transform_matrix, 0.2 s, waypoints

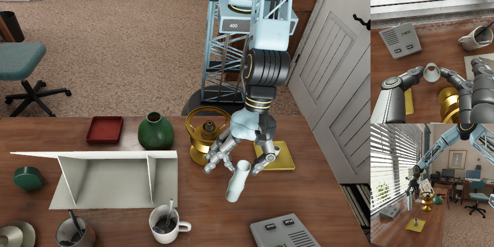R 894 -89 193, 38 -5 -92, -11 -99 1, 31, tips 0 -29 176, 30 100 175, 0 25 178, -30 99 175. Camera 1240 -246 754, -66 -2 -75, -4 100 1
matrix: 0.917 -0.106 0.384 0.894 -0.096 -0.994 -0.046 -0.089 0.386 0.006 -0.922 0.193; gripper: 0.031; thumb: 0.000 -0.029 0.176; index: 0.030 0.100 0.175; middle: 0.000 0.025 0.178; ring: -0.030 0.099 0.175

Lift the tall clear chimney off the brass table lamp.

matrix: 0.917 -0.106 0.385 0.894 -0.096 -0.994 -0.047 -0.089 0.388 0.006 -0.922 0.190; gripper: 0.016; thumb: 0.000 -0.017 0.172; index: 0.030 0.099 0.175; middle: 0.000 0.007 0.172
